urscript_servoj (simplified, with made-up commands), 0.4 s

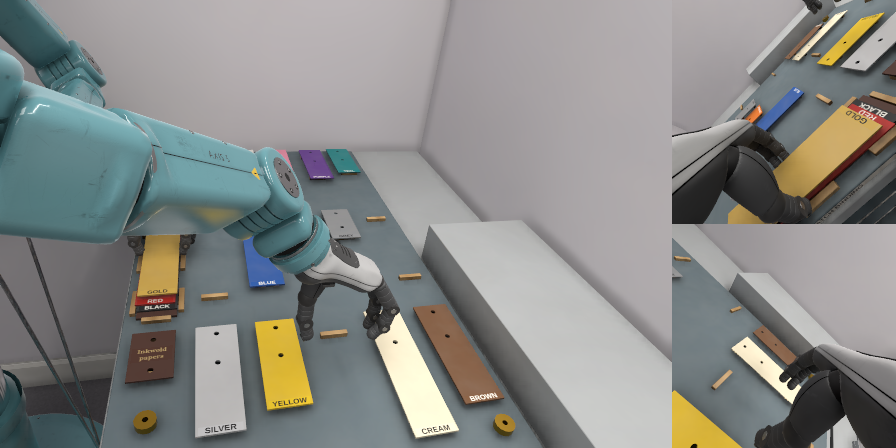R joints 85 41 -113 91 40 -46 79, 560 -228 105, 0 0 -100, 100 0 0, 64, tips 15 7 125, 21 87 126, 4 87 125. L joints 31 27 -81 117 -6 -89 81, 334 65 35, 1 2 -100, -100 1 -1, 52, tips 16 -14 125, 21 -81 126, 4 -81 126. Torso joints 385. Base. Camera 413 -629 512, 26 81 -52, 97 -24 10
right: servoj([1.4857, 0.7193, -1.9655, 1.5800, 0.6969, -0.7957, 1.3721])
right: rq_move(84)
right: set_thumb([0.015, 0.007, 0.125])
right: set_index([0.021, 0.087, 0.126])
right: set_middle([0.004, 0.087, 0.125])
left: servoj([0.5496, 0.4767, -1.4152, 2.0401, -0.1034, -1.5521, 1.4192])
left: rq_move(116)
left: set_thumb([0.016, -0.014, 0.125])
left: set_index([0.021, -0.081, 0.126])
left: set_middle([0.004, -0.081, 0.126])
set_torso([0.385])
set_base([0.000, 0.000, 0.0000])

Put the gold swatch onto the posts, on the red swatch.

right: servoj([1.4858, 0.7188, -1.9655, 1.5786, 0.6980, -0.7950, 1.3712])
right: rq_move(83)
right: set_middle([0.004, 0.086, 0.125])
left: servoj([0.5455, 0.4755, -1.4173, 2.0271, -0.1089, -1.5400, 1.4220])
left: rq_move(114)
left: set_thumb([0.016, -0.012, 0.125])
